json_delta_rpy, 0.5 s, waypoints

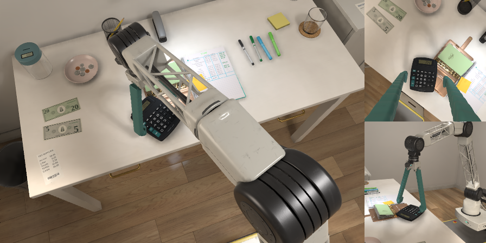R 867 231 66, -1 -7 -100, 53 -84 6, 167. Camera 373 283 1081, 38 -12 -92, -32 -95 -1

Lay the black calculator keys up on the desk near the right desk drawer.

{"arm": {"position": {"x": 1.9, "y": 10.0, "z": -32.3}, "rotation": {"roll": 0.2, "pitch": -0.5, "yaw": 0.0}}}
